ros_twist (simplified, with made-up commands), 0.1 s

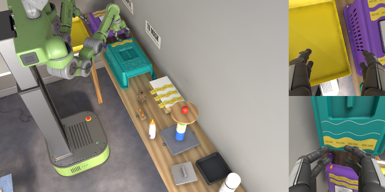R 557 274 159, 27 14 -95, -96 -1 -27, 37, tips 18 -27 147, 18 26 147, -18 26 146, -18 -25 146. L 298 577 159, 14 23 -96, 96 -26 8, 126, tips 18 74 147, 18 -74 147, -18 -74 147, -18 74 147. Base. Camera 79 -1172 1256, 27 59 -76, 91 -41 0

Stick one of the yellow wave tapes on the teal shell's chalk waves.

right_twist: {linear: {x: 0.155, y: -0.001, z: 0.012}, angular: {x: -0.03, y: -0.68, z: 0.01}}
right_gripper: {position: 0.036}
right_thumb: {thumb_x: 0.000, thumb_y: 0.000, thumb_z: 0.000}
right_index: {index_x: 0.000, index_y: 0.000, index_z: 0.000}
right_middle: {middle_x: 0.000, middle_y: 0.000, middle_z: 0.000}
right_ring: {ring_x: 0.000, ring_y: 0.000, ring_z: 0.000}
left_twist: {linear: {x: 0.000, y: 0.000, z: 0.000}, angular: {x: 0.00, y: 0.00, z: 0.00}}
left_gripper: {position: 0.126}
left_thumb: {thumb_x: 0.000, thumb_y: 0.000, thumb_z: 0.000}
left_index: {index_x: 0.000, index_y: 0.000, index_z: 0.000}
left_middle: {middle_x: 0.000, middle_y: 0.000, middle_z: 0.000}
left_ring: {ring_x: 0.000, ring_y: 0.000, ring_z: 0.000}
cmd_vel: {linear: {x: 0.000, y: 0.000}, angular: {z: 0.00}}
